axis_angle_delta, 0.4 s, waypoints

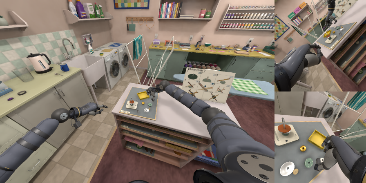R 663 -304 64, -2 13 -99, 99 12 0, 32, tips 16 15 108, 15 79 109, 6 44 74, -10 40 66, -21 40 58. L 585 113 99, 20 -29 -94, -54 77 -35, 0, tips 33 -78 95, 29 -109 121, 6 -40 64, -9 -37 59, -22 -37 54. Base. Head -17 40. Camera 131 -25 629, 73 -23 -64, -29 -96 0

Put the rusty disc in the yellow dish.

right position: 0.2 15.5 5.3; rotation: -0.01 -0.01 1.00 14.8; gripper: 3.2; thumb: -0.1 0.0 0.0; index: 0.0 0.0 0.0; middle: 0.0 0.0 0.0; ring: 0.0 0.0 0.0; little: 0.0 -0.1 0.1
left position: 0.0 0.0 0.0; thumb: 0.0 -0.1 0.0; index: 0.0 0.0 0.1; middle: 0.0 0.0 0.0; ring: 0.0 0.0 0.0; little: 0.0 -0.1 0.0
base: 0.0 0.0 0.0
head: 0.1 0.0
